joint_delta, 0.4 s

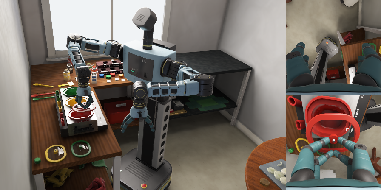R joints 110 48 -116 115 -83 74 88, 425 -168 198, 0 1 -100, -91 42 0, 15, tips 19 -15 130, 19 16 131, -19 5 127, -19 -5 127. L joints 110 60 -108 110 -81 86 3, 448 251 252, 0 0 -100, 70 -71 0, 112, tips 19 76 126, 19 -75 126, -19 -75 126, -19 75 126. Torso joints 753. Base. Camera 1259 835 1013, -71 -50 -49, -60 80 6

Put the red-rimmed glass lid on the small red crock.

R490561473503466496517485t500523487i500463476m500475483r500525482 L500500500500500500500500i500500500m500500499r500500500 B500500500
